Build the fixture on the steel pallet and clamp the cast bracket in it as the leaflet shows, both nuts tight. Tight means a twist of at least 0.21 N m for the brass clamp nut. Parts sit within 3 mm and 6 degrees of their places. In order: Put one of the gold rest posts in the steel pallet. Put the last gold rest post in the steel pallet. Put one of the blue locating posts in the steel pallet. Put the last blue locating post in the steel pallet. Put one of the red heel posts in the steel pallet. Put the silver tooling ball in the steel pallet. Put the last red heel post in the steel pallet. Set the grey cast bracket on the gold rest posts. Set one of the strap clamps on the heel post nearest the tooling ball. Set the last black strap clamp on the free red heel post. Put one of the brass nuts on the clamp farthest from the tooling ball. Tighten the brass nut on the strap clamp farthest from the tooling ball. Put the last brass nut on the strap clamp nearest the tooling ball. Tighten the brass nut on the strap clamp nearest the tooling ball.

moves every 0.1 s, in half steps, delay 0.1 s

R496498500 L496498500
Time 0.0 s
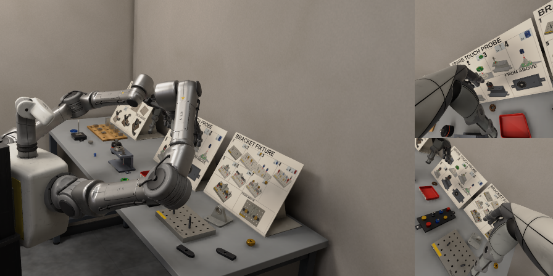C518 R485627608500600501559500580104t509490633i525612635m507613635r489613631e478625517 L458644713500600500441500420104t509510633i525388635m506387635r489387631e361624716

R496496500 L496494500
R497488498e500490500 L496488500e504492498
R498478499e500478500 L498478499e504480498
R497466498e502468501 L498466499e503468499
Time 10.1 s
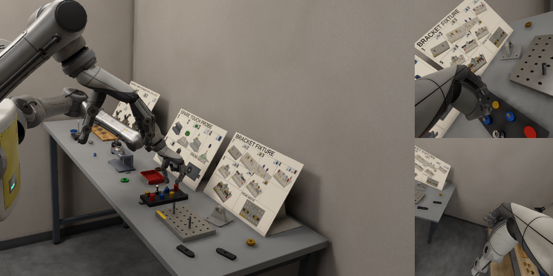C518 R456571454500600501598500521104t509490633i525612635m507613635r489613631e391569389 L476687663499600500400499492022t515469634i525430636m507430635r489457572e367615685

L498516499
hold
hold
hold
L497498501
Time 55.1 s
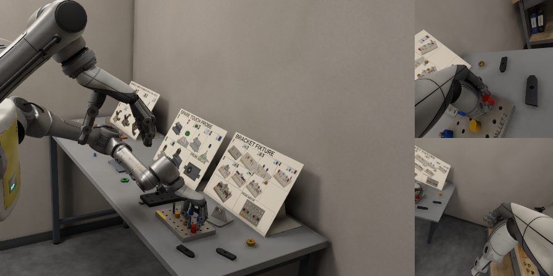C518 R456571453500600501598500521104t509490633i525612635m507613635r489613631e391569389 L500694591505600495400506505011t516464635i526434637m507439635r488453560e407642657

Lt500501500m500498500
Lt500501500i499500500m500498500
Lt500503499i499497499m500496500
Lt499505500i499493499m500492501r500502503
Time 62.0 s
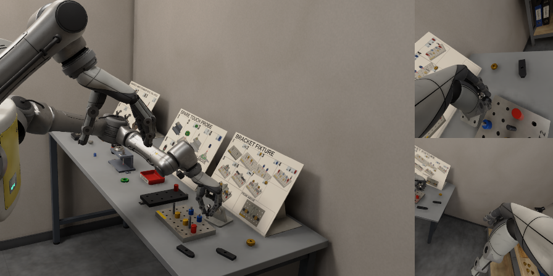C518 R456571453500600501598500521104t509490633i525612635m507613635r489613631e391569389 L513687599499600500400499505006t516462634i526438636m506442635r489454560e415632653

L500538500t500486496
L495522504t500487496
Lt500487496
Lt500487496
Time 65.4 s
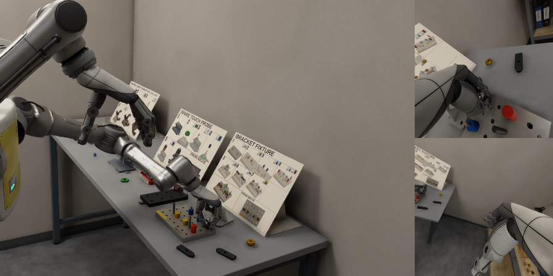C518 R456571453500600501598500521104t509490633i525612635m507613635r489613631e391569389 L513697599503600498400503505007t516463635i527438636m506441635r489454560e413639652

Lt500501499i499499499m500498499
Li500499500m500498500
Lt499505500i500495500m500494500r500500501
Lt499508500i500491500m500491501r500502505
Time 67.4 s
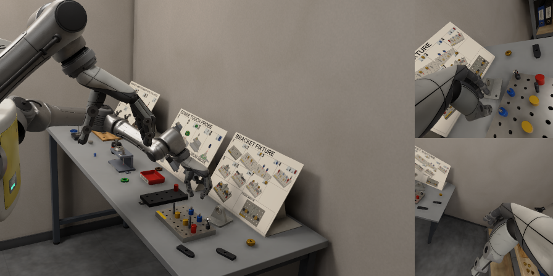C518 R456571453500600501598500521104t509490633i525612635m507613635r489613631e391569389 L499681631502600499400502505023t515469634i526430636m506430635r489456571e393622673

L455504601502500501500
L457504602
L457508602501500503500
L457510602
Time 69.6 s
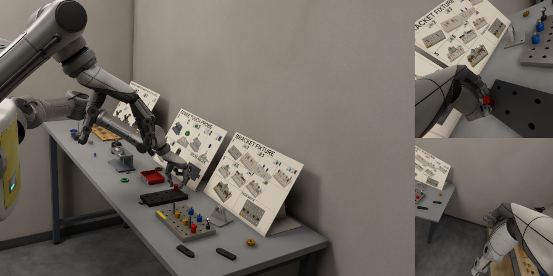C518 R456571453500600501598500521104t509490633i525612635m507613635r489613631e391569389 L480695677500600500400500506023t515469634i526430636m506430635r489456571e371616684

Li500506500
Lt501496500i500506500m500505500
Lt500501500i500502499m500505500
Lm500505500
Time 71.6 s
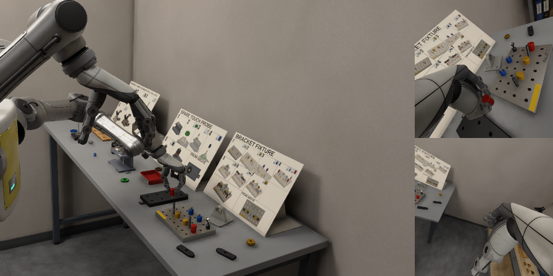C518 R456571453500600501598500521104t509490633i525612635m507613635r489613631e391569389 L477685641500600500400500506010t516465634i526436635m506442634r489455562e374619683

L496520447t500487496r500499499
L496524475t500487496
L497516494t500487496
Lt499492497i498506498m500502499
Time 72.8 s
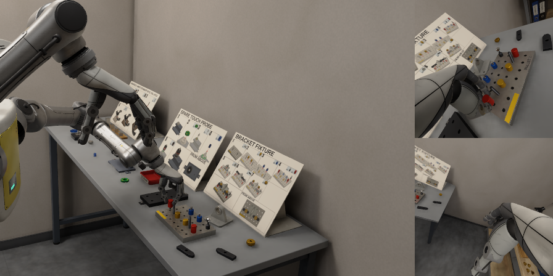C518 R456571453500600501598500521104t509490633i525612635m507613635r489613631e391569389 L477690629500600500400500506011t516465634i526435635m506441634r489454560e378627680

Lt499490497
Lt499490497
L497500501496500500500t499491497
L496502502489500498500t499491497
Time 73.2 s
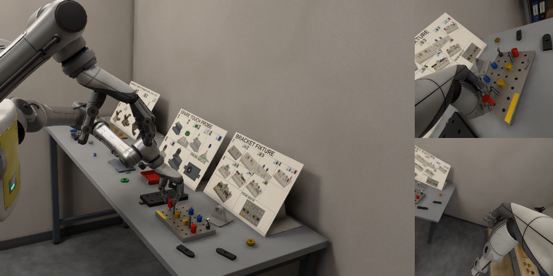C518 R456571453500600501598500521104t509490633i525612635m507613635r489613631e391569389 L477690629500600500400500506011t516465634i526435636m506441635r489454560e377627680

L495504504489500498500t499491497
L496504502494500499500t499490497
L499504502t499490498m500502500
L499504502t498490498
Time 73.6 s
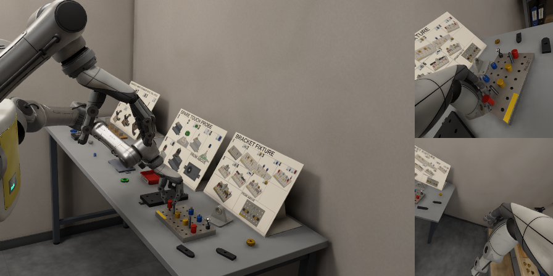C518 R456571453500600501598500521104t509490633i525612635m507613635r489613631e391569389 L476691629501600494400501506011t516465634i526436636m506441634r489454560e376627680

L497504501t498490497
L498504499t498490497
L498506499t498490497
L497508501t498491497i498509497
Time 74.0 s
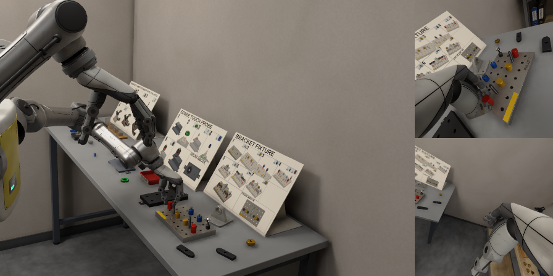C518 R456571453500600501598500521104t509490633i525612635m507613635r489613631e391569389 L477692629501600494400501506011t516465634i526435636m506441635r489454560e376628680

L497508501t498491497
L498508499t498490497
L498506499t498490497
Lt498490497
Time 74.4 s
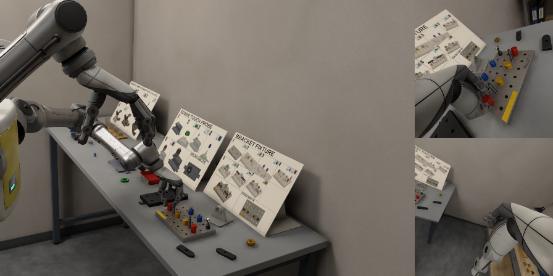C518 R456571453500600501598500521104t509490633i525612635m507613635r489613631e391569389 L477694629501600494400501506011t516465634i526436636m506441635r489454560e376629680

L497500501t498489497
Lt498488497i498509497m500503499
Lt498486496i498510496
Lt499493498i499505498m500502499
Lt500501500i501500500m500499500
Li500499500
Lt500501500m500499500
Lt500501500i499499500m500499500
Lt500501500m500498500
Lt499505500i500495500m500494500r500500501
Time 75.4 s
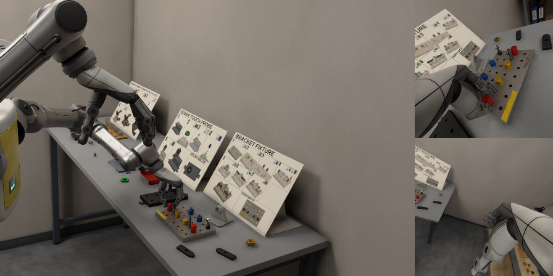C518 R456571453500600501598500521104t509490633i525612635m507613635r489613631e391569389 L477695629501600494400501506014t516467634i526433636m506440635r489454560e376629680

Lt499508500i500491499m500485500r500502505
Lt499506500i500493500m500487501r500501506
Lt500502500i500497500m501493500r500501506
Lt500499500r500501506
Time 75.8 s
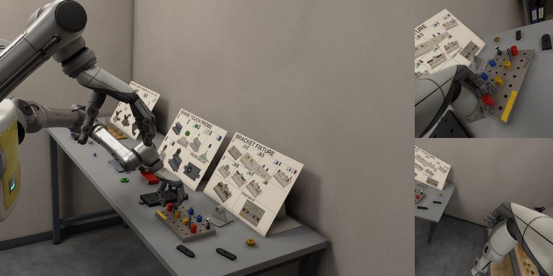C518 R456571453500600501598500521104t509490633i525612635m507613635r489613631e391569389 L477695629501600494400501506031t515474634i526426635m506427635r489455564e376629680

hold
L497488501500498500500t500499500r500501503
L497472501
L508458498500490500500
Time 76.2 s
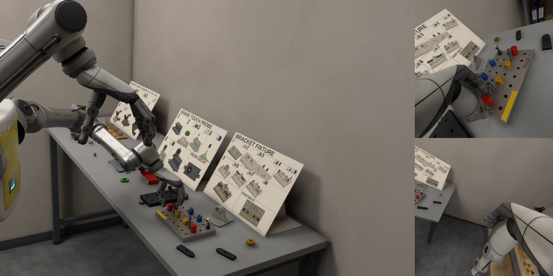C518 R456571453500600501598500521104t509490633i525612635m507613635r489613631e391569389 L476693629501600494400501505030t515473634i526426636m507426635r489456571e376628680

L525452496500478500500
L542456495502470501500
L555464493503466502500e565504471
L562474492503466502500e571508465
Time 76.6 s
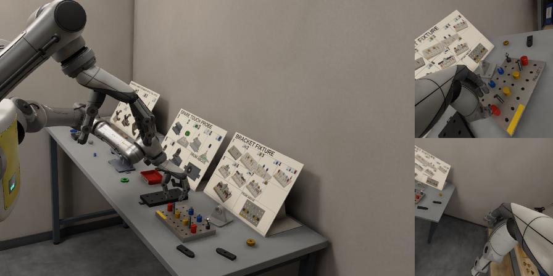C518 R456571453500600501598500521104t509490633i525612635m507613635r489613631e391569389 L481685629501600494400501492030t515473634i526426636m507426635r489457571e380627678

L565480491503466499500e572512459
L565484491503466499500
L565486491504464500500
L567490492504464500500
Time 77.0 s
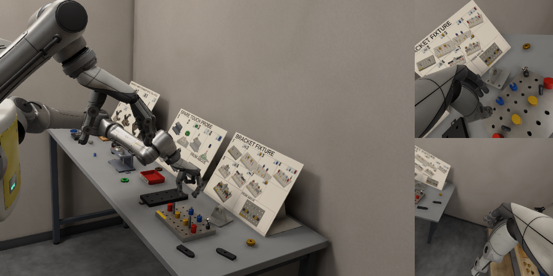C518 R456571453500600501598500521104t509490633i525612635m507613635r489613631e391569389 L495681627501600496405500468030t515473634i526426636m507426635r489457571e395629671

L568492491504466500500
L568496491503466499500
L568498491503466499500
L566502494502466501500e571498425
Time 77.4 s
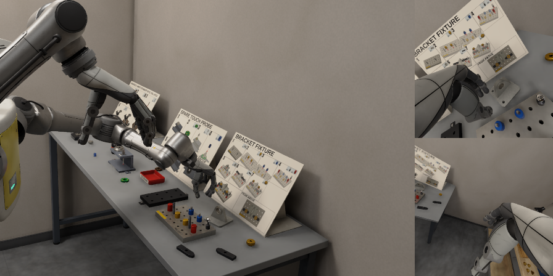C518 R456571453500600501598500521104t509490633i525612635m507613635r489613631e391569389 L511680626501600498418500443030t515473634i526426636m507426635r489457571e413632655

L561504494503468502500
L549510496504474500500
L530516496503482499500
L512516500501490498500
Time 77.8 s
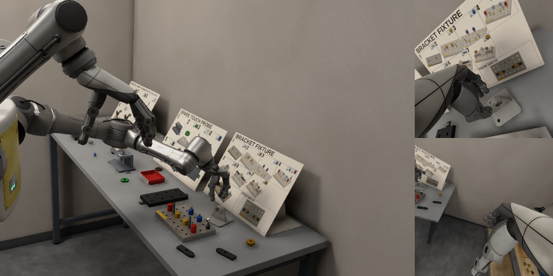C518 R456571453500600501598500521104t509490633i525612635m507613635r489613631e391569389 L522681624499600499430499428030t515473634i526426636m507426635r489457571e422631644

L501508503501496498500
hold
hold
hold
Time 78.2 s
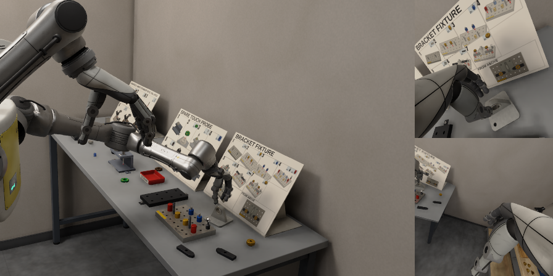C518 R456571453500600501598500521104t509490633i525612635m507613635r489613631e391569389 L524683624500600500434500425030t515473634i526426636m507426635r489457571e424632641

L498520499
L497542501501500498500
L497560501
L497562501
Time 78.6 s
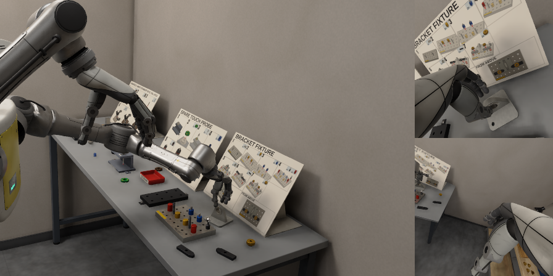C518 R456571453500600501598500521104t509490633i525612635m507613635r489613631e391569389 L524689624500600500434500425030t515473634i526426636m507426635r489457571e424636640

L496554500500500500500e500520484
L496536502
L497518501
hold
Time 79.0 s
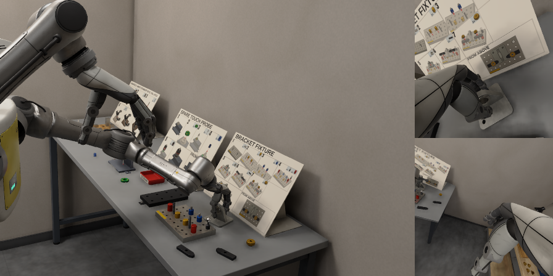C518 R456571453500600501598500521104t509490633i525612635m507613635r489613631e391569389 L524698624500600500434500425030t515473634i526426636m507426635r489457571e423639638

hold
hold
Lt501497500i500504500m500503500
Lt501495500i500506500m500504500
Li500506500m500504500
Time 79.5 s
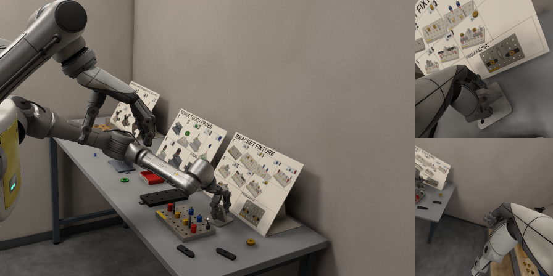C518 R456571453500600501598500521104t509490633i525612635m507613635r489613631e391569389 L524699624500600500434500425027t515471634i526428636m507428635r489457571e423640638

Lt501496500i500506500m500504500
Lt501496500i500506500m500504500
Lt501496500i500506500m500504500
Lt501496500i500506499m500504500
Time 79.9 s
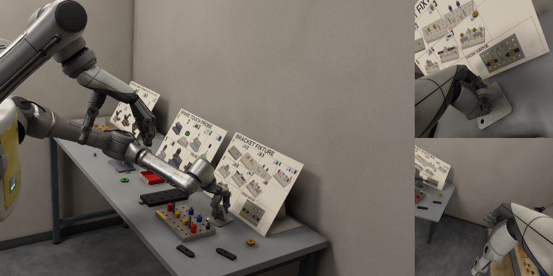C518 R456571453500600501598500521104t509490633i525612635m507613635r489613631e391569389 L524699624500600500434500425015t516465634i526436636m507433635r489457571e423640638

Lt501496500m500504500
Lt500501500i499501499m500504500
Lm500504501
Lt500496499i499503499m500501499
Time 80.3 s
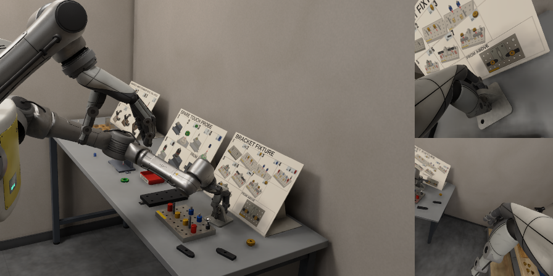C518 R456571453500600501598500521104t509490633i525612635m507613635r489613631e391569389 L524699624500600500434500425011t516464635i526438636m507437635r489457571e423639638

Lt501486496i499506498m499503497r500500498
Lt502478493i499510497m499507496r500500497
Lt502477492i498511496m499509496r500500497
Lt502479492r500500497
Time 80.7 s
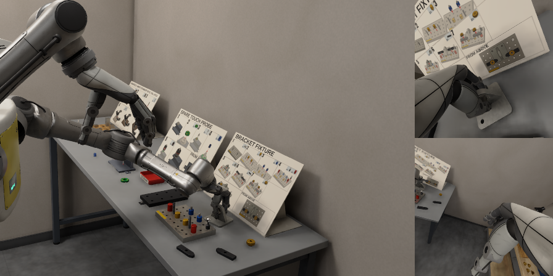C518 R456571453500600501598500521104t509490633i525612635m507613635r489613631e391569389 L524699624500600500434500425008t516462634i526438635m507438635r489457569e423640638

Lt502479492r500500497
Lt502479492r500500497
Lt501479492r500499497
Lt501479492r500499497
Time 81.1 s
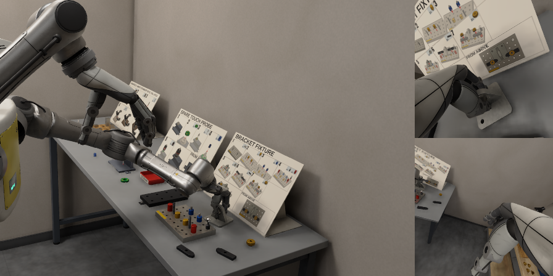C518 R456571453500600501598500521104t509490633i525612635m507613635r489613631e391569389 L524699624500600500434500425008t516462634i526439635m506438635r489456565e423640638

Lt501479492r500499497
Lt501479492
Lt501479492r500499498
Lt501479492
Lt501479492r500498499
Lt501479492
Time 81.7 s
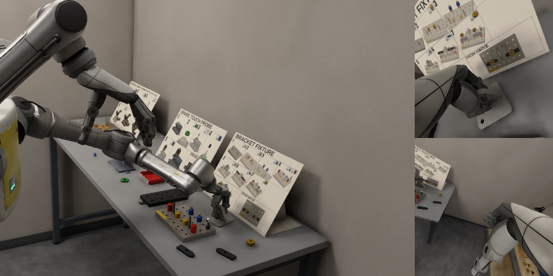C518 R456571453500600501598500521104t509490633i525612635m507613635r489613631e391569389 L524699624500600500434500425008t516462634i526439635m506438635r489453560e423640638

Lt501479492
L497488501500506500500t501479492
L497472501500516500500t500480492
L495456501500530500500t500480493
L488446500500548500500t500480493
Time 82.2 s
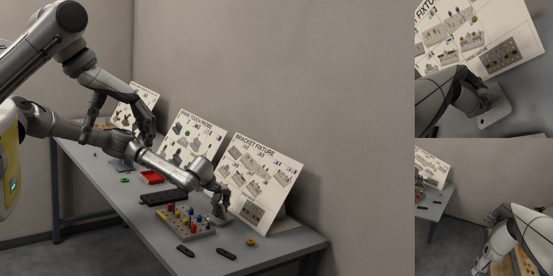C518 R456571453500600501598500521104t509490633i525612635m507613635r489613631e391569389 L524695624500600501426500433008t516462634i526438635m506438635r489453560e422637642

L483442497498560499500t500480493
L475444495498566499500t500479492e465460565
L470448492497566501500t500479492e466458559
L465452489497566501500t500479492e466456554
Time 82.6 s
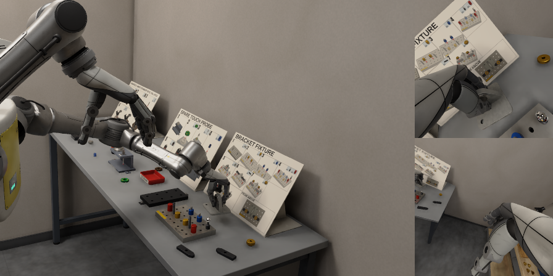C518 R456571453500600501598500521104t509490633i525612635m507613635r489613631e391569389 L521686623501600501406501466008t516462634i526438635m506438635r489453560e416632652

L460458489497566501500t500480492
L454464487499566502500t500480493
L452466486497564501500t499480493
L450472483497564501500t499480493
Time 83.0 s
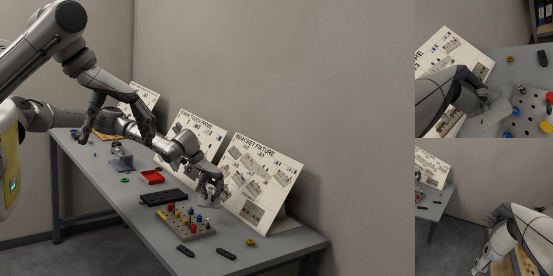C518 R456571453500600501598500521104t509490633i525612635m507613635r489613631e391569389 L512678619500600501402500518008t516462634i526438635m506438635r489453560e407622664

L447480483497566501500t499480492
L446486482499566502500t499480492
L446494482499566502500t499480492
L448502482499566502500t499480493
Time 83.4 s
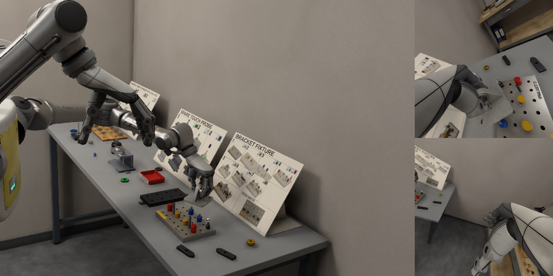C518 R456571453500600501598500521104t509490633i525612635m507613635r489613631e391569389 L501676616500600501420500560008t516462634i526438635m506438635r489453560e402616669

L457514487497558501500t499480493
L471526490497548501500t499480493
L482534494499532502500t499480493
L492534498t499480493e511516488
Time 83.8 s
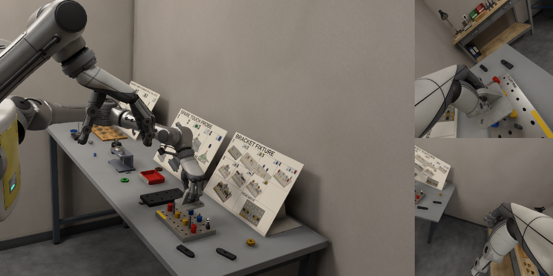C518 R456571453500600501598500521104t509490633i525612635m507613635r489613631e391569389 L495681613501600500445500584008t516462634i526439635m506438635r489453560e402618669

L496524500499504502500t498480492e507510492
L497510501t498480492e508504493
Lt498480493
Lt498480493
